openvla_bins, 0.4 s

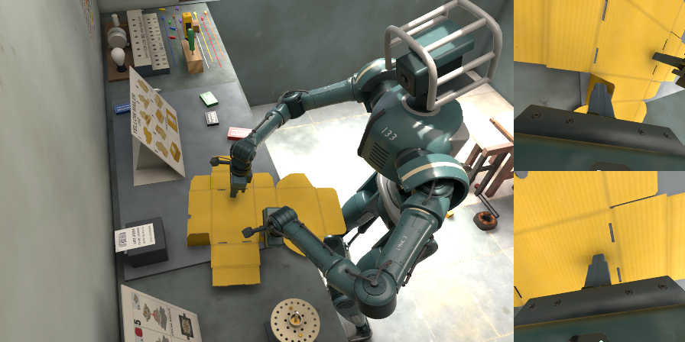R -82 79 1437, -20 67 71, -8 -74 67, 0. L 25 192 1280, -22 30 93, -5 -95 29, 0. Base. Camera 1148, 2 -67 -74

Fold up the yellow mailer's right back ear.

128 128 128 128 128 128 0 125 119 159 102 129 126 0 128 128 128
